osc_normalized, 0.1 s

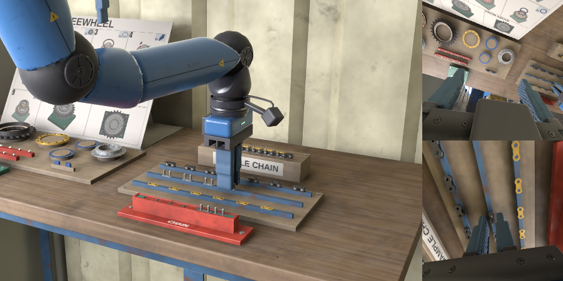R 485 -420 34, 0 0 -100, -99 17 0, 16. L 616 -67 294, 0 0 -100, 0 -100 0, 94. Base. Camera -433 -676 420, 91 29 -31, 30 -95 0

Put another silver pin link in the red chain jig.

[0.000, 0.000, 0.000, 0.000, 0.000, 0.000, 1.00, 0.000, 0.000, 0.000, 0.000, 0.000, 0.000, -1.00, 0.000, 0.000, 0.000]
